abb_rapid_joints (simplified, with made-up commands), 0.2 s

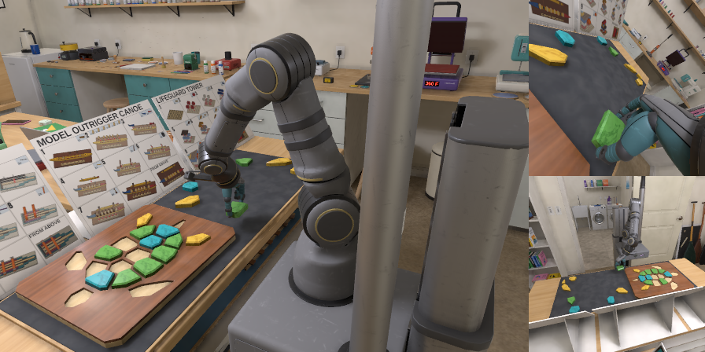R joints -29 12 -42 132 -48 38 112, 371 -163 69, 0 0 -100, 8 -100 0, 36, tips 13 6 105, 13 71 106, 5 37 53. Torso joints 504. Base. Camera -135 579 589, 44 -79 -44, -88 -47 -4
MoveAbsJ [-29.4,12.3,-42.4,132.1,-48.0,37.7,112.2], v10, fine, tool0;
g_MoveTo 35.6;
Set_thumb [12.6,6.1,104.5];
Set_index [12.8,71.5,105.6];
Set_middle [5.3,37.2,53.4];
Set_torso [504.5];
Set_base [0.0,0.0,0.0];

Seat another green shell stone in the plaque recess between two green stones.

MoveAbsJ [-32.5,10.9,-38.0,129.5,-50.1,34.8,104.2], v300, fine, tool0;
g_MoveTo 20.6;
Set_thumb [13.6,19.5,103.8];
Set_index [13.6,58.8,104.7];
Set_middle [5.2,37.1,53.0];
